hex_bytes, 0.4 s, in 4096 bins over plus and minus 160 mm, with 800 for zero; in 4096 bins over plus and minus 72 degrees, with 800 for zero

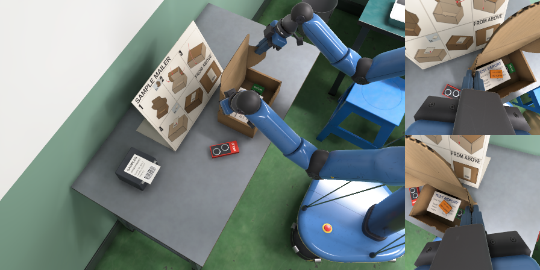R 182 1177 931, -57 82 -2, -3 0 100, 6. L 46 1178 697, -28 82 50, 88 0 48, 6. Base. Camera 2180, -3 90 43, 100 3 0

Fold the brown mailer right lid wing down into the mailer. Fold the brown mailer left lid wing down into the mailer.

81573680C6A68109F1F5780E8D380B95280B609F5C800800800
